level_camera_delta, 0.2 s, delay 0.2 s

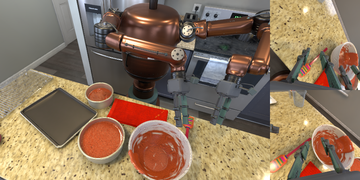R 228 533 367, 11 69 -72, -71 -45 -54, 49. L 407 561 396, -21 82 -53, -86 -41 -31, 41. Camera 712, 3 70 72, 100 -4 0

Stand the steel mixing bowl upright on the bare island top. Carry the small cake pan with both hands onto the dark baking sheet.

R394494554508519489492 L460497519500505496500
